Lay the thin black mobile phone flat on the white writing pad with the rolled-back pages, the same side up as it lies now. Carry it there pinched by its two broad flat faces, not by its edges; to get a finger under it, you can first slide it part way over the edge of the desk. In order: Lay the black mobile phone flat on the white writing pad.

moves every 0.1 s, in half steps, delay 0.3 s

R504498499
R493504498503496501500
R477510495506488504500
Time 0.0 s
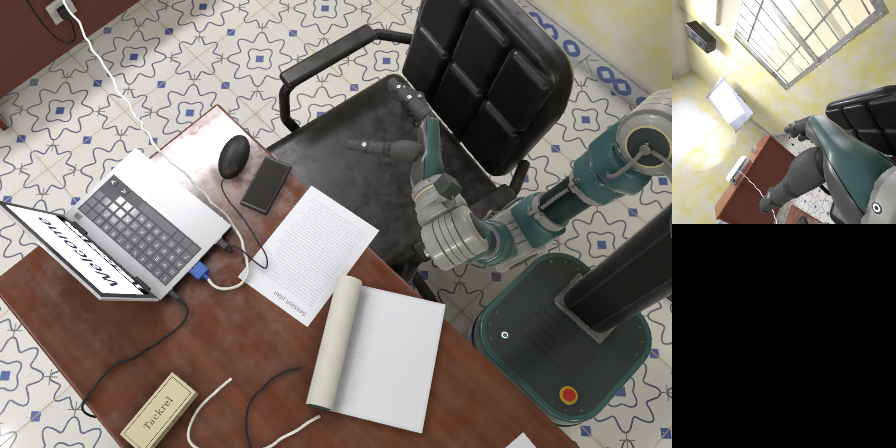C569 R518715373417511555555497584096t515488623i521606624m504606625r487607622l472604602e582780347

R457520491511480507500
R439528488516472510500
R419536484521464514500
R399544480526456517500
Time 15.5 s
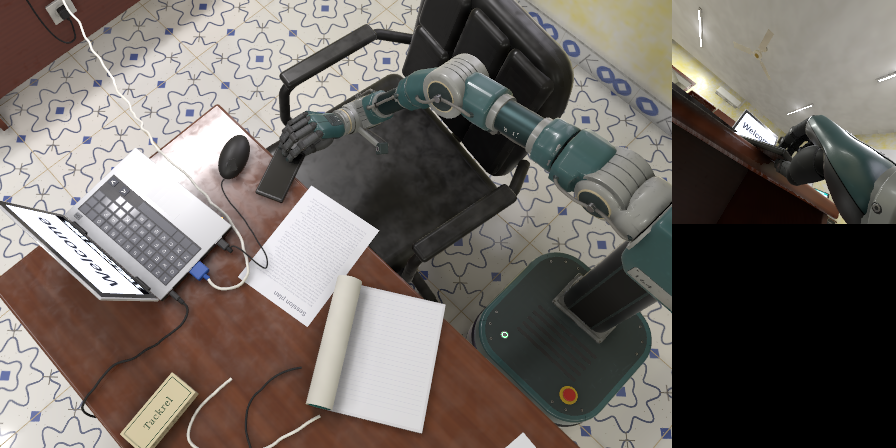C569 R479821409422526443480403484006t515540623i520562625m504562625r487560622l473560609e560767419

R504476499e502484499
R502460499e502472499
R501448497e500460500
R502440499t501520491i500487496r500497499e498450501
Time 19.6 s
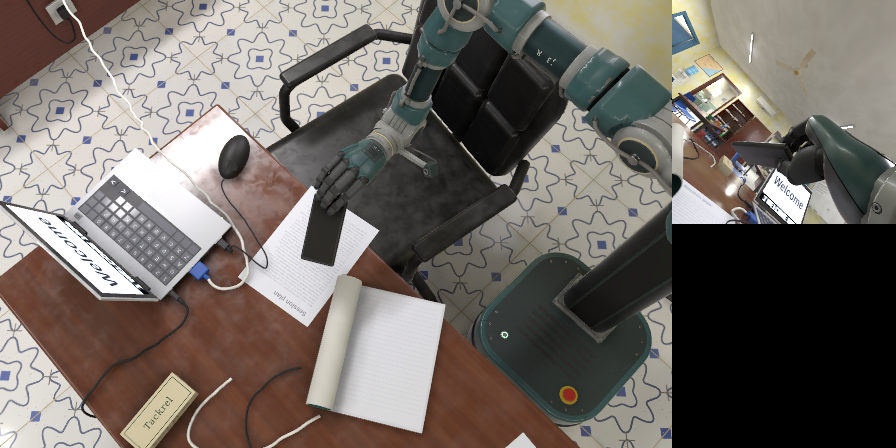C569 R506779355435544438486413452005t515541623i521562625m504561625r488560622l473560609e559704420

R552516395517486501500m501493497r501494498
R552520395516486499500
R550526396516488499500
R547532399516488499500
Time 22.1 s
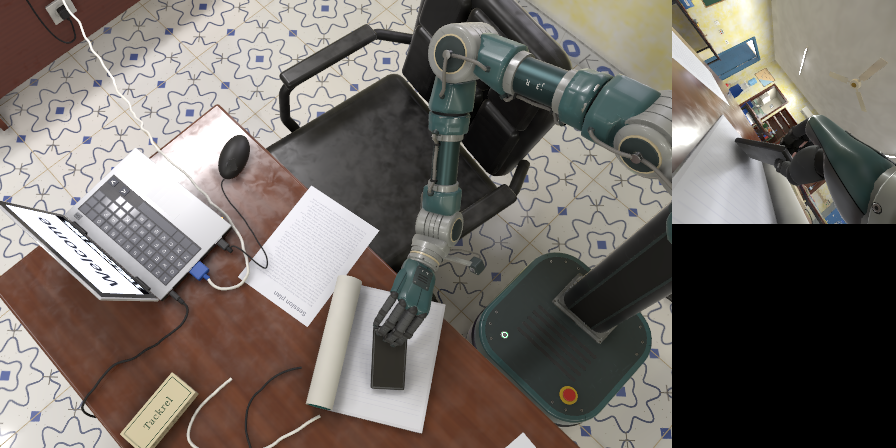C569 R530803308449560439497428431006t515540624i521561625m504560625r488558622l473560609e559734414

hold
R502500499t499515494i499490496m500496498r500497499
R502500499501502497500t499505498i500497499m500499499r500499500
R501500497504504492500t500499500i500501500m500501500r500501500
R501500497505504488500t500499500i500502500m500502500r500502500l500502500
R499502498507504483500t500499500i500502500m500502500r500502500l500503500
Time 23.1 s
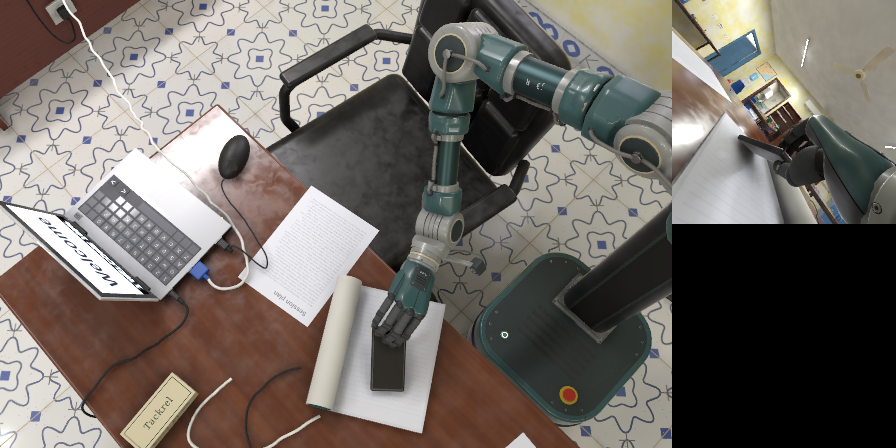C569 R530804308454568443488431428011t515536624i521563625m504562624r488560622l473562609e558732414

R497514505510508474500t499488500i500502500e492486496
R499514509509508476500t499493500
R499514511508508480500
R503506516505504488500t500499500
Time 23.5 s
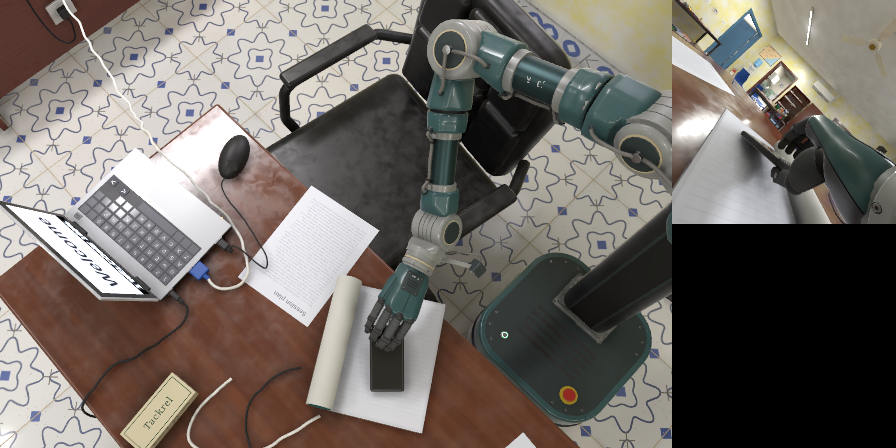C569 R529807308464579450473440425034t515522624i521571625m504570625r488570622l473572609e557730413

R506502519502502493500t500502500
R510500524t500504500
R513500527t500505500
R514500529t500505500
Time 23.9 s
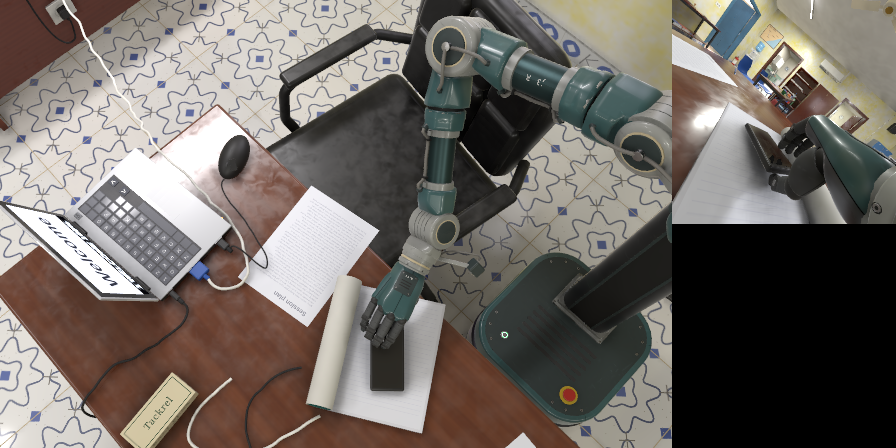C569 R529810311472585455463447424039t515517624i521570625m504571625r488571622l473573609e557728414

R511500528
R508498518
hold
hold
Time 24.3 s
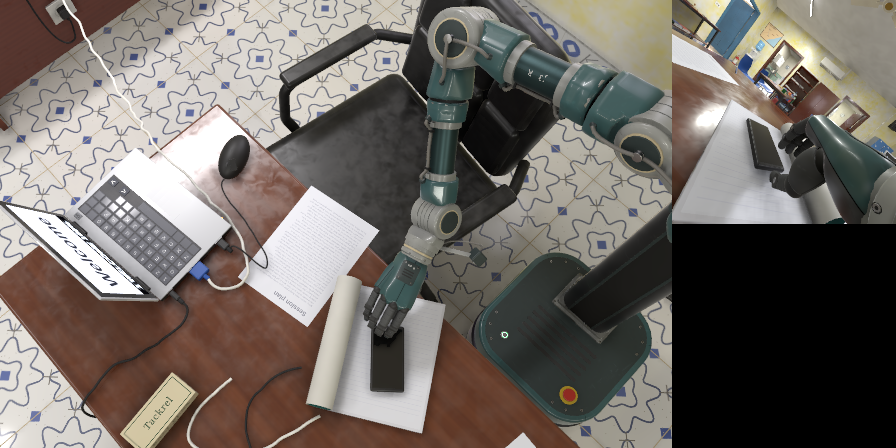C569 R530810317472585455462447424033t515522624i521570625m504571625r488571622l473573609e558724416

hold
R504490505502500499500t500494500i500507500m500507500r500506500l500507500
R506478513503502497500t500488500i500512500m500512500r500512500l500511500
R509458520505504496500t500485500i500515500m500514500r500513500l500512500
R509440522506506494500r500510500
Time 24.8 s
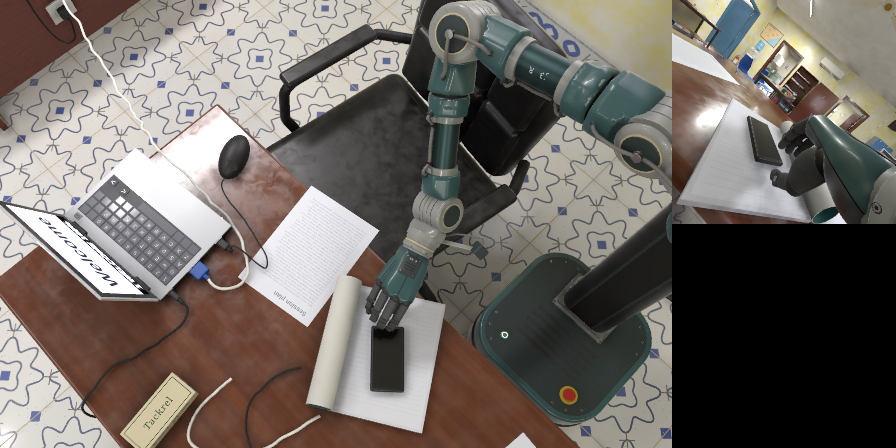C569 R531809319473585455462448424035t515522624i521572625m504572625r488573622l473574609e558722417

R510420524508506491500
R510410524508506491500i500501500l500502500
R509412522508504493500l500502500
R508424518506504494500l500502500
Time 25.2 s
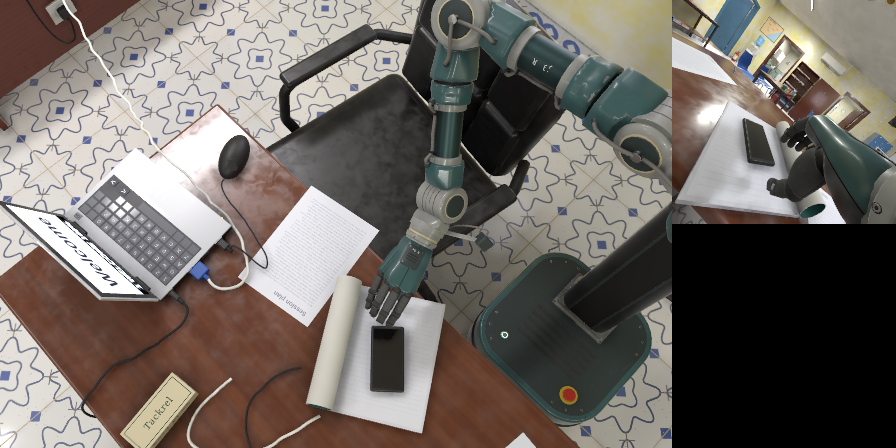C569 R532801323474588459458452423062t515508624i521586625m504585625r488586622l473586609e558709419

R508444512504504494500
R507466508
R505484503
hold
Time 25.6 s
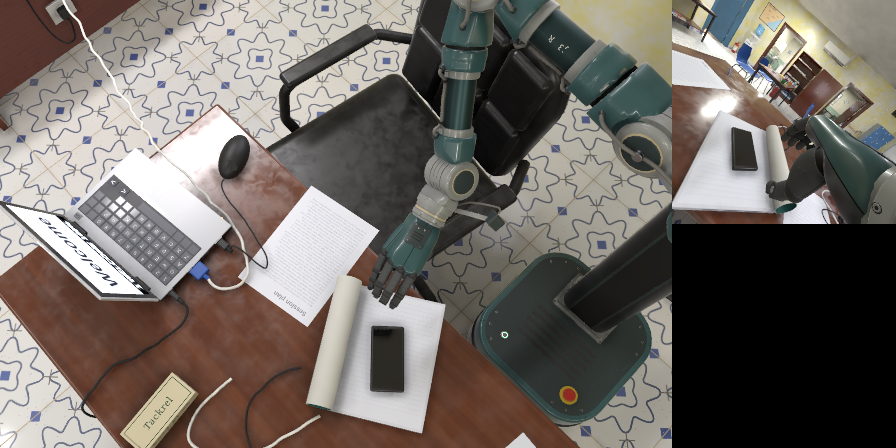C569 R534785327478591464453458422064t515507624i521586625m504586625r488587622l472589609e562690420

hold
hold
R502498499
R502498499502500499500
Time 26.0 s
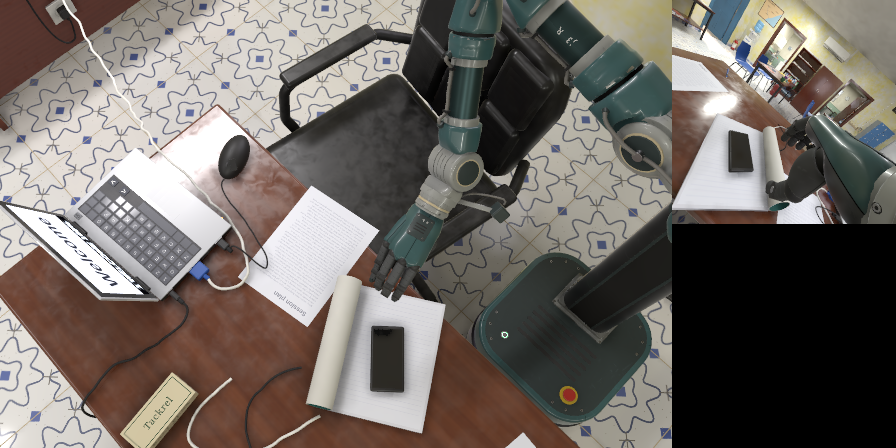C569 R534782328479591465452459422064t515507624i521586625m504586625r488587622l472589609e562688420

hold
hold
hold
hold
hold
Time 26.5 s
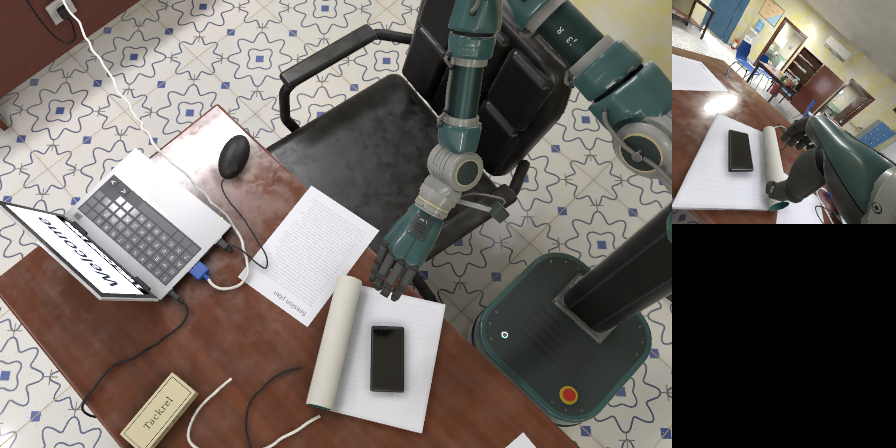C569 R534782328479592466452460422064t515507624i521586625m504586625r488587622l472589609e563687420

hold
hold
hold
hold
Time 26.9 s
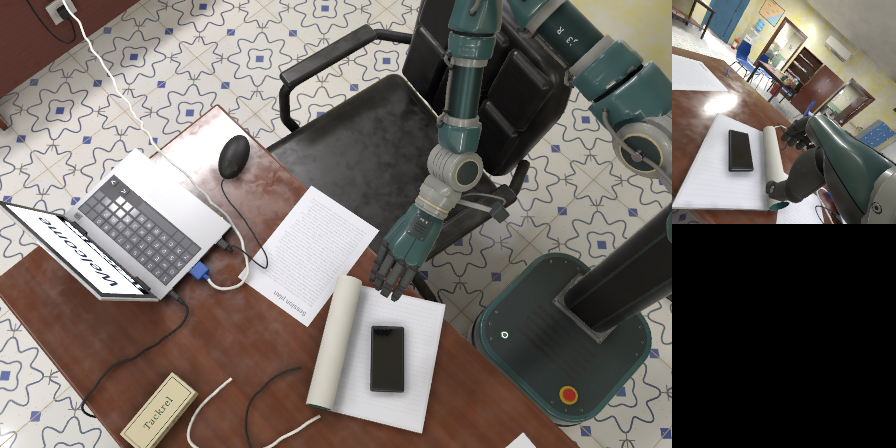C569 R534782328479592466452460422064t515507624i521586625m504586625r488587622l472589609e563687420

hold
hold
hold
hold
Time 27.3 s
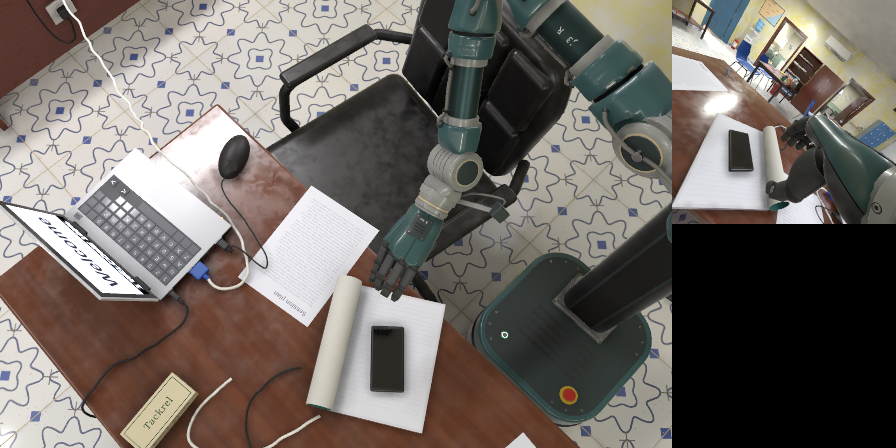C569 R534782328479592466452460422064t515507624i521586625m504586625r488587622l472589609e563687420

done
